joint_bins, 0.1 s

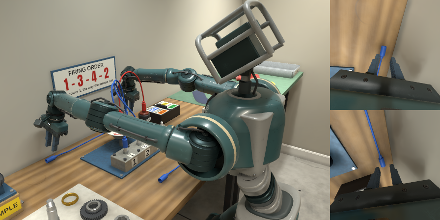R joints 99 -1 -123 19 -68 78 -71, 697 -172 916, 22 -16 -96, 97 0 23, 27. L joints 101 17 -120 33 -74 74 -74, 691 288 909, 22 16 -96, 97 0 22, 30. Torso joints 306. Base. Camera -248 801 1466, 54 -75 -39, -81 -59 -1

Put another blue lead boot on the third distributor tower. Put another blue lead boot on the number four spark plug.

128 128 128 129 128 128 128 64 128 128 128 128 128 128 128 69 128 128 128 128
